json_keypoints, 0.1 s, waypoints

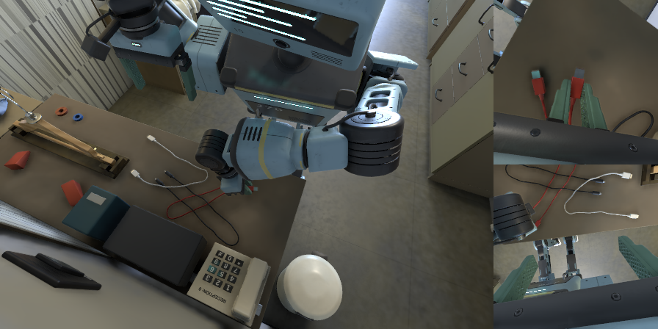R 368 -226 350, 0 0 -100, 0 -100 0, 110. L 404 -40 54, -9 34 -94, 97 24 0, 15. Base. Camera 675 51 669, -49 -16 -86, -30 95 -1
{"right": {"points": [367.6, -226.3, 470.1, 367.8, -161.3, 350.1, 367.7, -291.3, 350.1]}, "left": {"points": [414.8, -80.6, 166.8, 421.3, -35.5, 54.4, 387.5, -43.8, 54.5]}, "base": [0.0, 0.0, 0.000]}

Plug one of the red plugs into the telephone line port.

{"right": {"points": [367.7, -226.3, 469.9, 367.8, -161.3, 349.9, 367.8, -291.3, 349.9]}, "left": {"points": [417.4, -80.7, 176.0, 427.1, -38.4, 63.6, 407.1, -38.5, 63.7]}, "base": [-0.7, 0.1, 0.000]}
